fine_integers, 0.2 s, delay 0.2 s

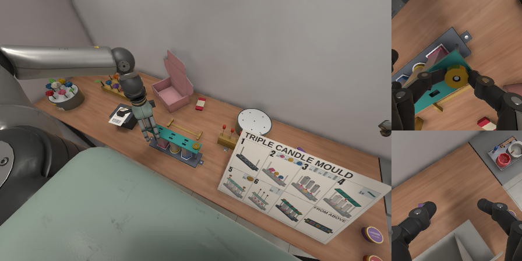R 601 -377 1133, 48 -33 -81, -50 -87 6, 52, tips 0 -36 145, 23 103 129, 0 34 146, -23 103 129. L 392 433 939, 0 -1 -100, 65 76 0, 24, tips 0 22 144, 23 -78 144, 0 -20 146, -23 -82 144. Base. Head 29 56. Camera 117 35 1533, 49 27 -83, 48 -88 0
60138,-37677,113263,27134,-6921,8527,5234,0,-3577,14502,2303,10254,12930,0,3428,14625,-2303,10254,12929,39244,43307,93909,10821,29429,-111,2426,0,2178,14443,2303,-7790,14446,0,-2017,14584,-2303,-8169,14395,0,0,0,5007,9799

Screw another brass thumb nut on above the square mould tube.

60141,-37686,113286,27141,-6923,8546,5299,0,-3566,14510,2303,10167,12944,0,3443,14621,-2303,10168,12944,39264,43372,93826,22140,22194,-124,952,0,334,13748,2303,-7753,14461,0,637,13485,-2303,-8225,14349,-17,-2,1,4996,9800
